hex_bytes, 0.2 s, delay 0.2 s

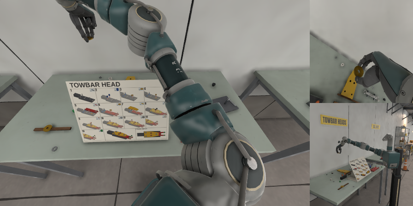R -313 203 575, 1 100 -1, -3 1 100, 30, tips 15 22 124, 24 68 126, 6 66 125, -11 43 56, -22 42 51. Base. Head -45 50. Camera 553, 0 77 64, 100 0 0

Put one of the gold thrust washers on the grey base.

60E94C82E800800800D7E800800800800800800800800800800800800800800800800800800800800
